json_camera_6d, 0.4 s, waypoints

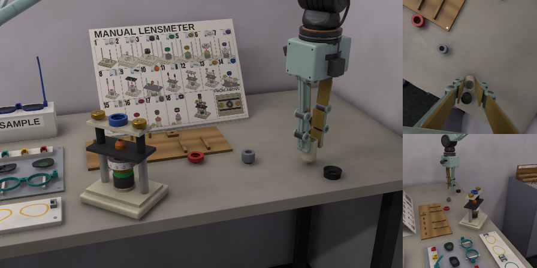R 256 12 1106, 2 90 43, 80 -27 54, 32. Base. Camera 547, -1 -91 -42
{"arm": {"position": [0.256, 0.012, 1.106], "rotation": [-0.605, -0.331, 0.724, 0.796, -0.269, 0.542], "gripper": 0.032}, "base": [0.000, 0.000, 0.000]}

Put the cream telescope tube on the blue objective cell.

{"arm": {"position": [0.121, -0.034, 1.034], "rotation": [-0.612, -0.324, 0.721, 0.791, -0.270, 0.549], "gripper": 0.000}, "base": [0.000, 0.000, 0.000]}
